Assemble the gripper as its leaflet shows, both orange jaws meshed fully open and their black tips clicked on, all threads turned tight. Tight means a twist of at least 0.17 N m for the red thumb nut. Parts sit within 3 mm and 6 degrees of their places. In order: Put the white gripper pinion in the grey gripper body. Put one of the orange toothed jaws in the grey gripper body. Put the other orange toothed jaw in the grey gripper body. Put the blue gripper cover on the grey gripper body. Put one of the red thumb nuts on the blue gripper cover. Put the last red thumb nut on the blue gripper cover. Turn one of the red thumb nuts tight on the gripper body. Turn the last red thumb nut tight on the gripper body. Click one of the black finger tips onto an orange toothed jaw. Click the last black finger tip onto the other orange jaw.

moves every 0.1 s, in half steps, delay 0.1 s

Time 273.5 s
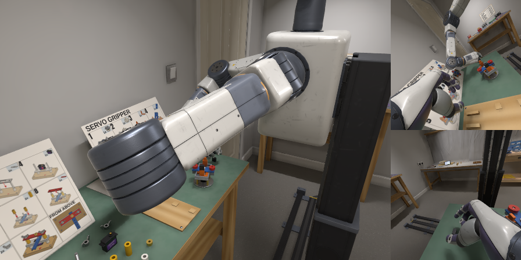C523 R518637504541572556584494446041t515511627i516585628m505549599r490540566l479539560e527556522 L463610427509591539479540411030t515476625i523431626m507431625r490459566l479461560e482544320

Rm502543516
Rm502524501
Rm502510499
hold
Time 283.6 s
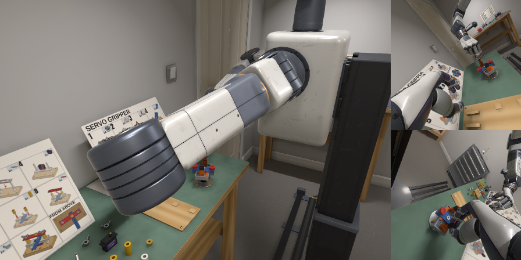C523 R508622473476597502488499401006t515535624i523557625m506555625r490542556l478541551e566547557 L463610427509591539479540411030t515476625i523431626m507431625r490459566l479461560e482544320

R500504500
R498506500
R500508500
R500510500
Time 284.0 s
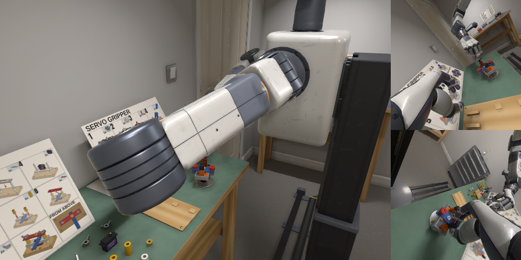C523 R508623473475597502489500401006t515535624i523557625m506555625r490542556l478541551e566547557 L463610427509591539479540411030t515476625i523431626m507431625r490459566l479461560e482544320

R500512500
R500514500
R500514500
hold
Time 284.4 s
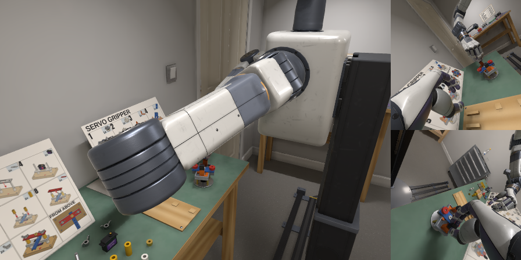C523 R508625473475597502489499401006t515535624i523557625m506555625r490542556l478541551e566548557 L463610427509591539479540411030t515476625i523431626m507431625r490459566l479461560e482544320

hold
R500500500
hold
hold
R500504500t501519493i498491497m499489495r500501500
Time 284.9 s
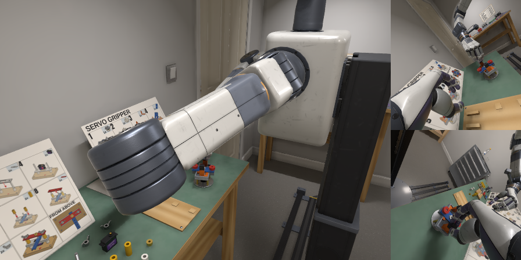C523 R508626473475597502489499401006t515535624i523557625m506555625r490542556l478541551e566549556 L463610427509591539479540411030t515476625i523431626m506431625r490459566l479461560e482544320

R500506500t502524490i498489495m499487493
R500510500t502525490i498488496m499487493
R500512500
R500514502i498489496
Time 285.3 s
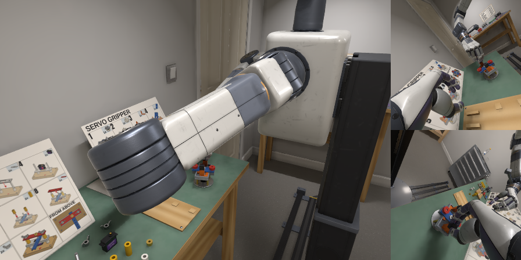C523 R508626473475597502489499401005t515535624i523556625m506554625r490543556l478541551e566549556 L464610427509591539479540411030t515476625i523431626m507431625r490459566l479461560e482544320

R500518502
R500520502
R500520502
R500520502
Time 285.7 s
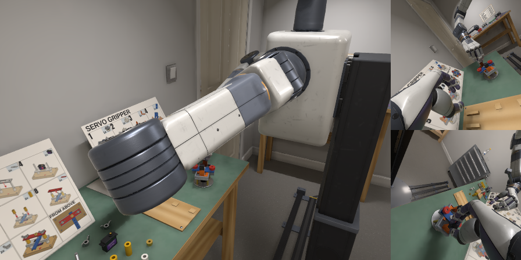C523 R508627472475597502489499401005t514534624i523555625m506554624r490543556l478541551e566550556 L464610427509591539479540411030t515476625i523431626m507431625r490459566l479461560e482544320

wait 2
R500508502
R500496502
R498492502e499486504
R498490502
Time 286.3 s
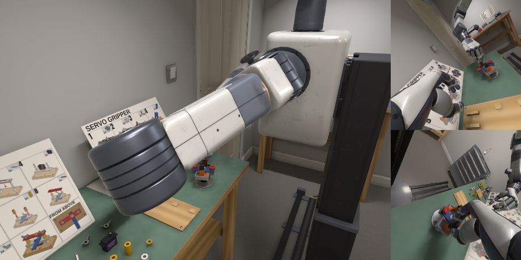C523 R508626473475597502489500401005t514534624i523555625m506554625r490543556l478541551e566550556 L464611427509591539479540411030t515476625i523431626m507431625r490459566l479461560e482544320

R500490500
R502490498
hold
R500496500
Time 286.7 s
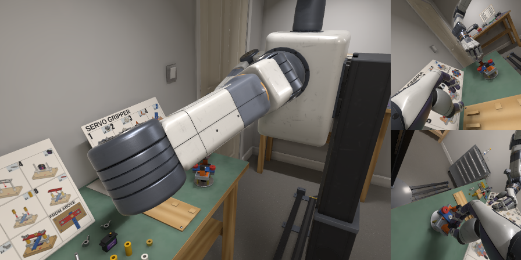C523 R508625473475597502489500401005t514535624i523555625m506555625r490543556l478541551e566548557 L463610427509591539479540411030t515476625i523431626m507431625r490459566l479461560e482544320

hold
hold
hold
R500502502
R501506504
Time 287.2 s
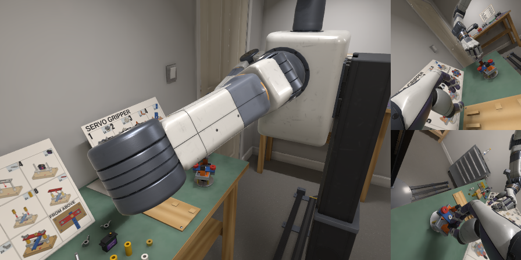C523 R508624473475597502489500401005t514535624i523555625m506555625r490543556l478541551e566548557 L463610427509591539479540411030t515476625i523431626m507431625r490459566l479461560e482544320

R501510506
R503510506t502519493i498491497m499490495
Rt501507498i499497499m500496498
Rt500499500i500501500m500501500
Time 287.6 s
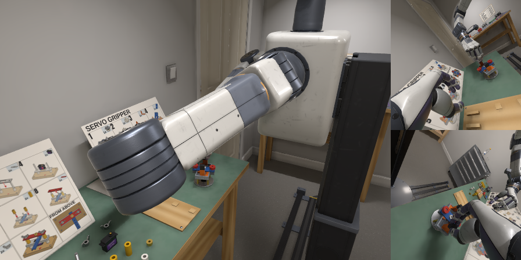C523 R508626474475597502489499401006t514534624i523556625m506555625r490543556l478541551e566548557 L463610427509591539479540411030t515476625i523431626m506431625r490459566l479461560e482544320

Rt500497500i500503500m500503500
Rt500496500i500505500m500505500
Rt500493500i500508500m500511500r500498504l500500503
Rt500496500m500508500r500499503l500499503
